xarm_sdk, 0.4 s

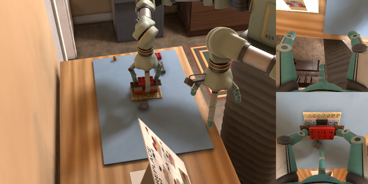R 426 -367 85, 0 -2 -100, -37 93 -2, 81, tips 0 -50 147, 43 25 146, -39 22 146. L 482 -2 245, 0 0 -100, 0 -100 0, 142, tips 0 82 147, 71 -41 147, -71 -41 147. Base. Camera 1209 457 1066, -49 -55 -67, -72 69 -4
right.set_servo_cartesian([426.1, -366.9, 85.0, -179.1, -0.2, -158.6])
right.set_gripper_position(485)
right.move_thumb(0.0, -50.2, 146.6)
right.move_index(43.4, 25.2, 146.5)
right.move_middle(-39.2, 22.4, 145.9)
left.set_servo_cartesian([482.3, -1.8, 244.7, -180.0, 0.2, 0.1])
left.set_gripper_position(850)
left.move_thumb(0.0, 82.0, 146.6)
left.move_index(71.1, -41.0, 146.5)
left.move_middle(-71.1, -41.0, 146.5)
base.move(0.0, 0.0, 0.0)

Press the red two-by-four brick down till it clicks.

right.set_servo_cartesian([422.8, -371.6, 108.6, -179.1, -0.2, -158.6])
right.set_gripper_position(392)
right.move_thumb(0.0, -38.1, 146.6)
right.move_index(33.4, 19.3, 146.5)
right.move_middle(-32.2, 18.4, 146.2)
left.set_servo_cartesian([482.5, -1.7, 244.6, -179.9, 0.2, 0.1])
base.move(0.0, 0.1, 0.0)
